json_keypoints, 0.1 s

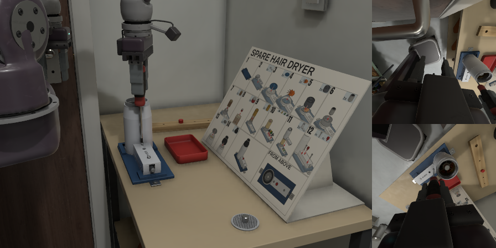R 390 58 196, 1 3 -100, 69 73 3, 30. L 251 267 202, 0 0 -100, 86 -51 0, 43. Base. Camera -19 -718 429, 54 77 -35, 82 -57 0
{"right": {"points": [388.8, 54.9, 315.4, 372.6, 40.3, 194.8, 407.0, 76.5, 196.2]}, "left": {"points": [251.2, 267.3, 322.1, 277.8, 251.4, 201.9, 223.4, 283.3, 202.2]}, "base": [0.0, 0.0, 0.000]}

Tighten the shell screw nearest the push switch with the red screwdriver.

{"right": {"points": [387.6, 54.5, 313.7, 381.1, 51.9, 193.5, 397.4, 63.3, 194.1]}, "left": {"points": [251.4, 267.2, 322.0, 278.0, 251.3, 201.9, 223.6, 283.2, 202.1]}, "base": [0.0, -0.1, 0.001]}
